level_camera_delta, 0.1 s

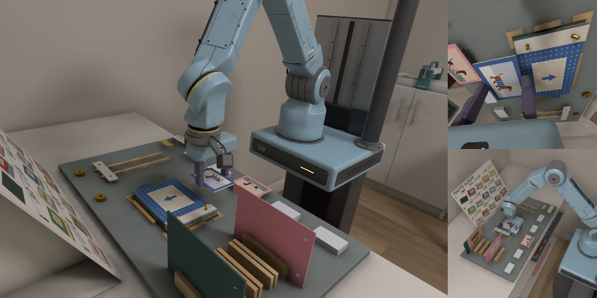R -25 328 566, 1 100 1, -75 1 -66, 59. Base. Camera 410, 3 41 91, 100 -6 0

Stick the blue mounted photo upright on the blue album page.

R444504486500500500495 B500500500
